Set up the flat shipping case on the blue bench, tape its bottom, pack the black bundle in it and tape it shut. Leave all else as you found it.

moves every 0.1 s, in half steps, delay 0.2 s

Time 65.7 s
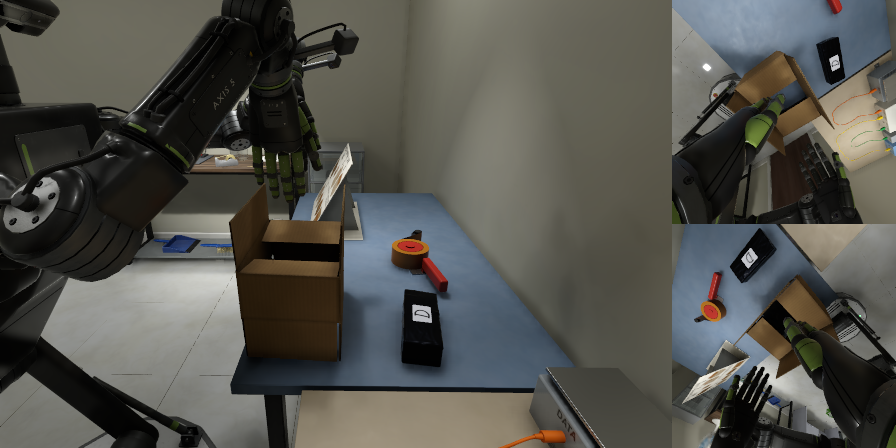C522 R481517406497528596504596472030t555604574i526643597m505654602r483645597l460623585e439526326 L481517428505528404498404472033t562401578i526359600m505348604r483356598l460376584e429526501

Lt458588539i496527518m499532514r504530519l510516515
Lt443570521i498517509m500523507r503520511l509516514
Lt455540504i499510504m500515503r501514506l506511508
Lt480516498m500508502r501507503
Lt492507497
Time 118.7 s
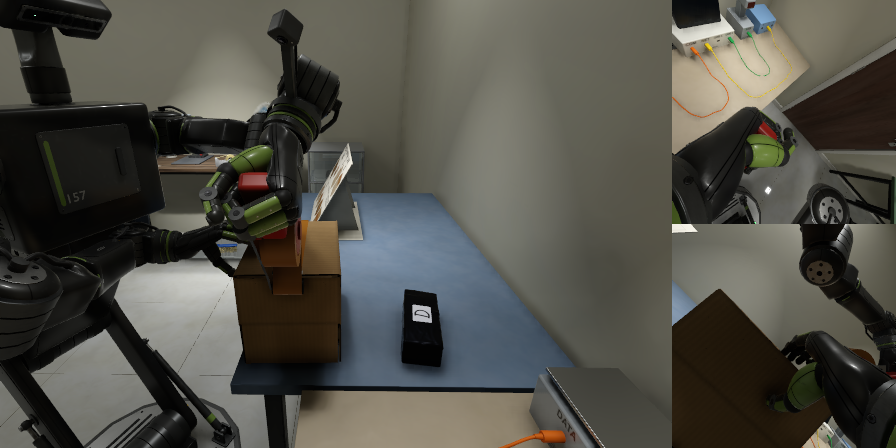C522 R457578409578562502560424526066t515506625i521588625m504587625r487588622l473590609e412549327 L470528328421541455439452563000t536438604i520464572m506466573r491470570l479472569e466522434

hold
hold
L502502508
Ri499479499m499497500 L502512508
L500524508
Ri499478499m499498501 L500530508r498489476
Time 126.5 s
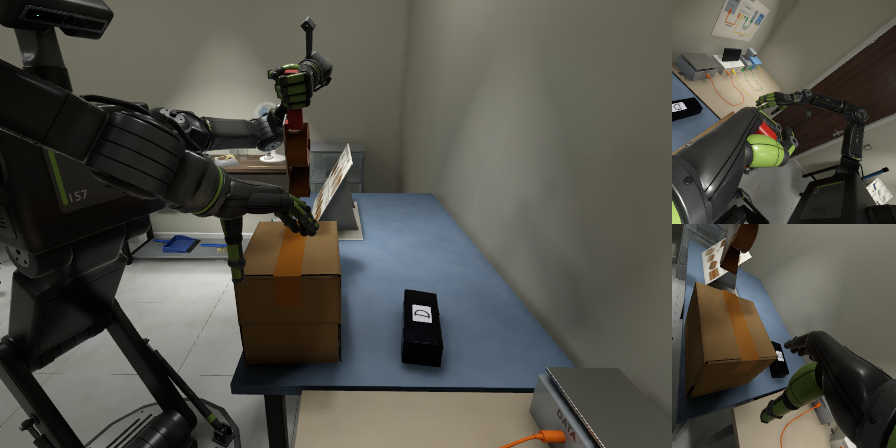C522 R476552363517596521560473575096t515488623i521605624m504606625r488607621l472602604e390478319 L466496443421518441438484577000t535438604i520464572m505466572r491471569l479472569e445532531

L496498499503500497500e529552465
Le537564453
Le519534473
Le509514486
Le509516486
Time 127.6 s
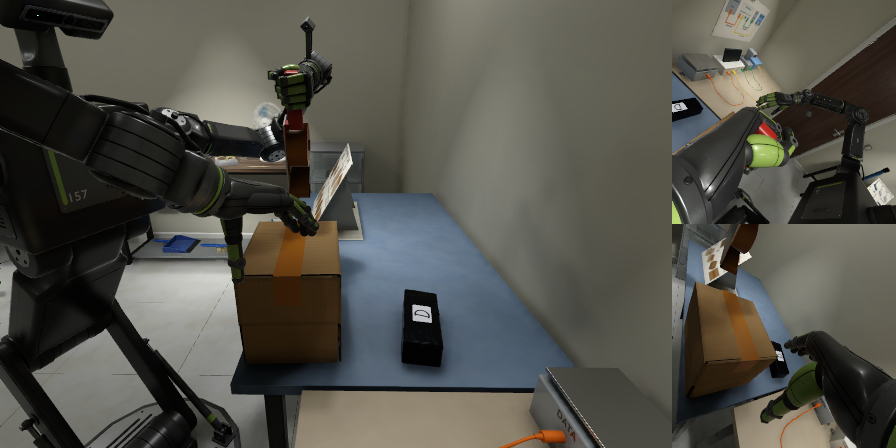C522 R476552363517596521560473575096t515488623i521605624m504606625r488607621l472602604e390478319 L466497443421518441438484577000t535438604i520464572m505466572r491471569l479472569e449539527

L463574525495510460500i500492479e470582496
L456592530495510452500r499488476e456590497
L454594531494512448500e451594491
L452596531494514448500e442588488
L452596531496514448500e437584483
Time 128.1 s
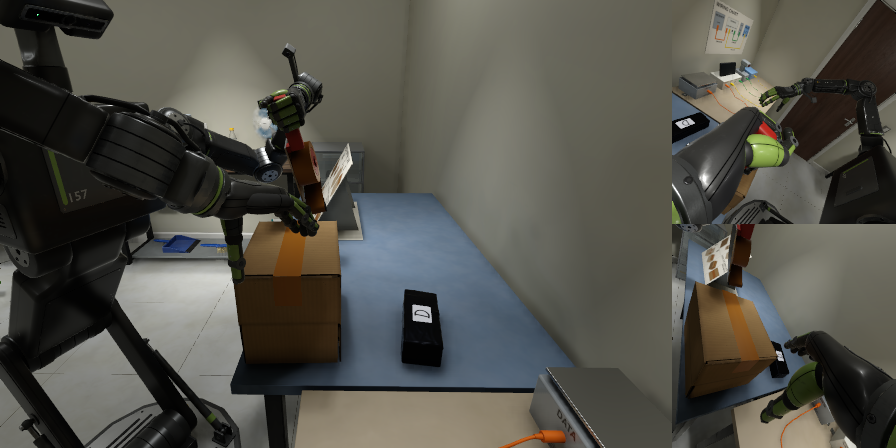C522 R476552363517596521560473575096t515488623i521605624m504606625r488607621l472602604e390478319 L458517450428540444442509581000t536438604i520464572m506466572r491471569l479472569e440560524

L453594529496512448500e435584474
L453594529494514448500e423574478
L455594528495514450500e405552499
L459594526496512454500e390530514
L462592523497512460500e387518517
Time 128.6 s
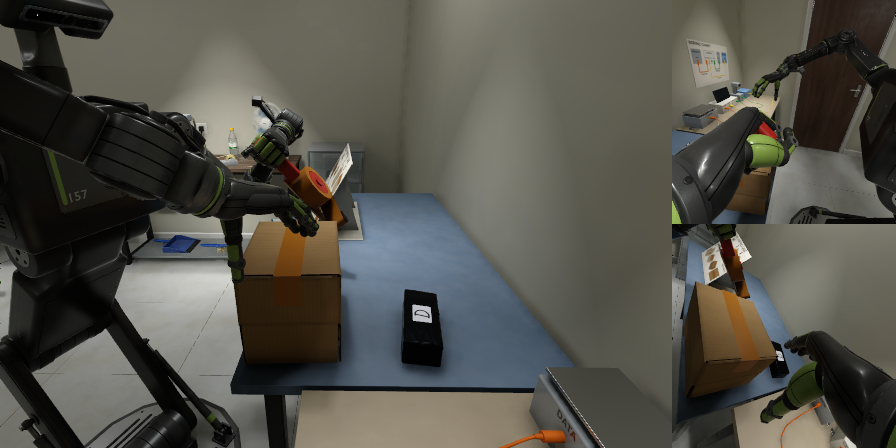C522 R476552363517596521560473575096t515488623i521605624m504606625r488607621l472602604e390478319 L446546458447565446461538584000t536438603i520464572m506466572r491471569l479472569e418582519

L466592520498510464500e391504516
L469592519496510464500t498489494e394498513
L469592519496510464500m499494478e401494506
L469592519496508464500e410494493
L469592519496508464500e414490493
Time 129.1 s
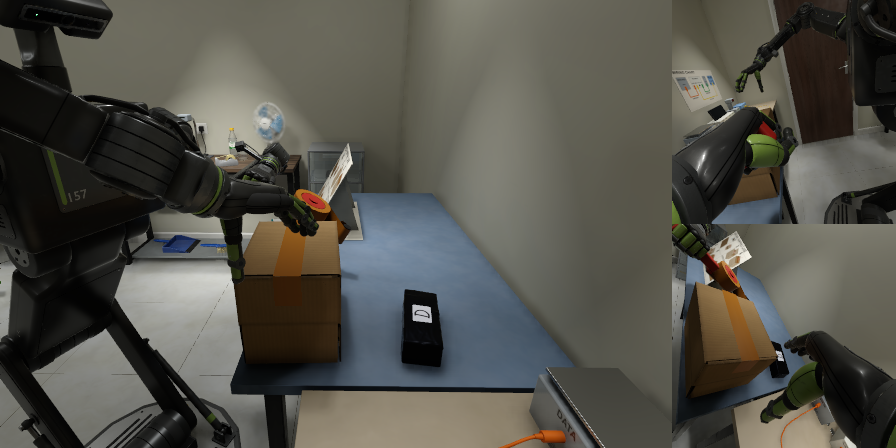C522 R476552363517596521560473575096t515488623i521605624m504606625r488607621l472602604e390478319 L438574465466576445482552584000t536438604i520464572m506466572r491471569l479472568e388583521

L469592519496508464500e423482497
L470592521496508462500e435484492
L470594521496508462500r498488476e444496478
L473592518496506464500i501492479e454496479
L479586515497506470500t498488492e470492492
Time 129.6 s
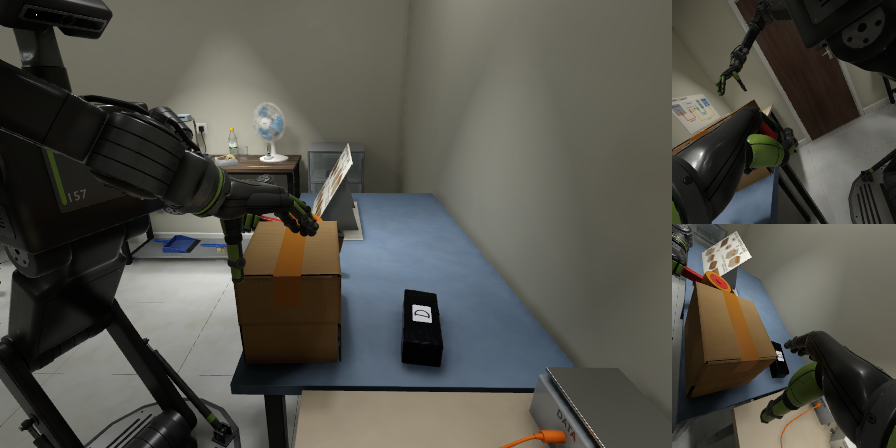C522 R476552363517596521560473575096t515488623i521605624m504606625r488607621l472602604e390478319 L430601470486581443503558581000t536438604i520464572m505466572r491471569l479472568e369581518

L486576509499504478500e487498495
L493566506e497508488
L498554502e505512487
L502540500e508510490
L500528498e506508492
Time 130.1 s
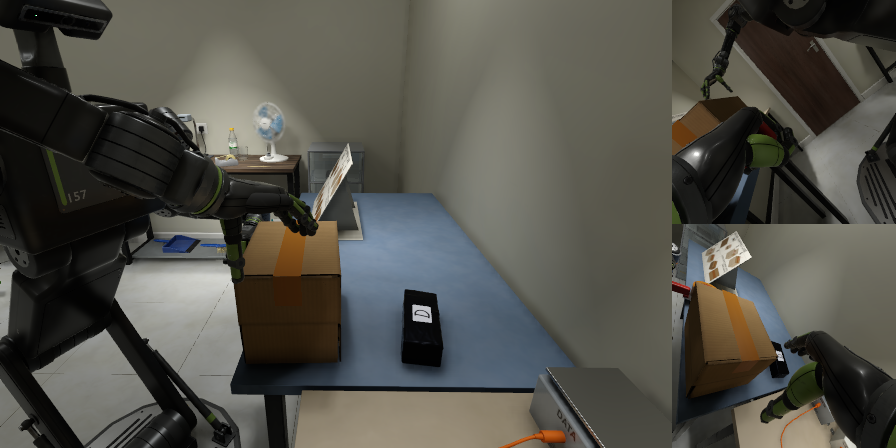C522 R476552363517596521560473575096t515488623i521605624m504606625r488607621l472602604e390478319 L427622473495581441513559580000t536438604i520464572m505466572r491471569l479472568e366582515

L500514498e502502498
L498502500501500496500t498489493
hold
Li500492479
hold
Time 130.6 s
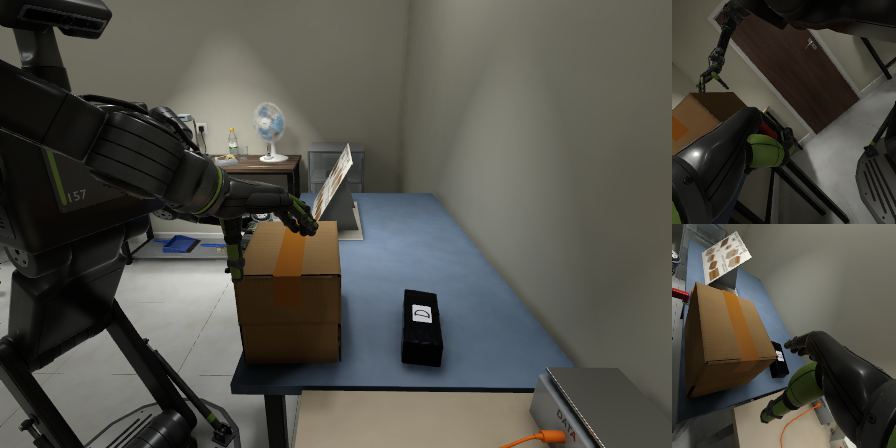C522 R476552363517596521560473575096t515488623i521605624m504606625r488607621l472602604e390478319 L427627473496581441514559580000t536438603i520464572m505466572r491471569l479472568e366583514

Ll500487476
hold
L502496500
hold
Ll499488476
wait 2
L498498498500500498500t499499500i501498496m500497494r499493490l498491486
Lt498509508i500500516m500497505r499497496l498492487
Lt493532520i501483543m499484533r499493518l499496500
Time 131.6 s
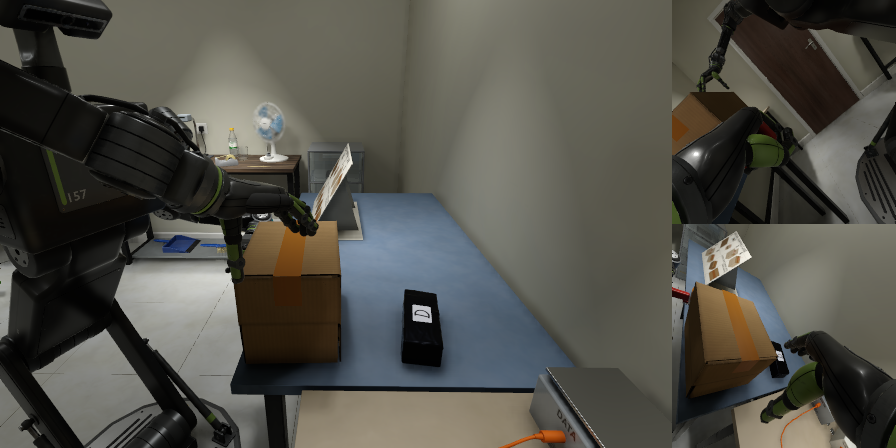C522 R476552363517596521560473575096t515488623i521605624m504606625r488607621l472602604e390478319 L428627473496581441514559580000t536438604i520464572m505466573r491471570l479472569e367583514

L500498500t487553520i503447551m499455548r497474543l498487525
Lt482559510i503436534m498435541r497441549l496455538
Lt488539500i500455507m500453517r498438530l492431526
Lt492521496i498481497m500480502r500454506l496442504
Lt497508497i499491497m500489499l501474494
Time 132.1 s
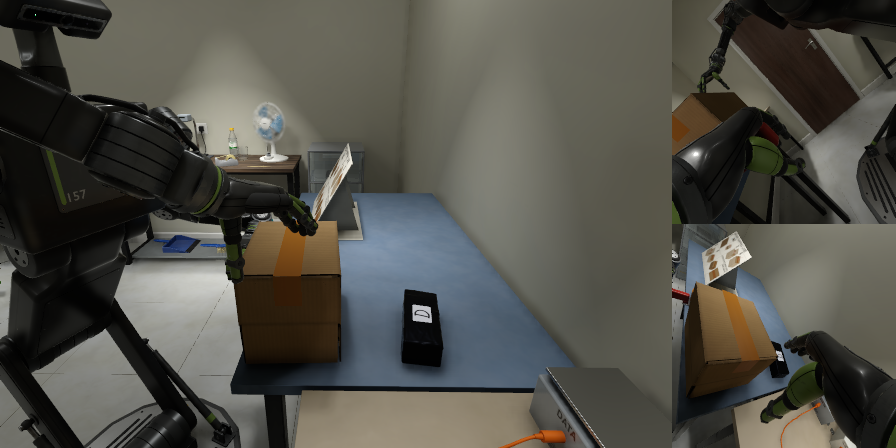C522 R476552363517596521560473575096t515488623i521605624m504606625r488607621l472602604e390478319 L428626473497581441514559580075t520499627i523407628m504411626r487427623l472441607e367583514

Lt498504499r500490498l502491495
Ll502497498
L498486509i500497499l501497499
L499458525l501500500
L500438535l500499500
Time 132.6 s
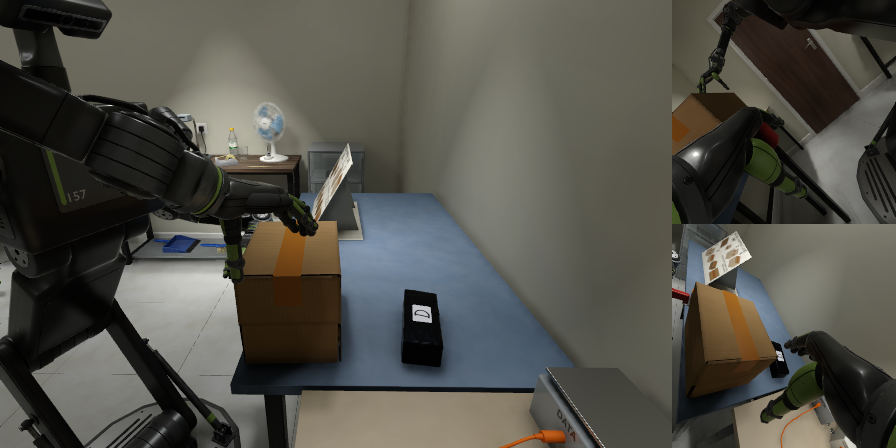C522 R476552363517596521560473575096t515488623i521605624m504606625r488607621l472602604e390478319 L428626473497581441515559580096t515512623i521397625m504394625r488393622l472396602e367583514

L499434539
L499434539
L500432539500500502500
L500446529
L499476513
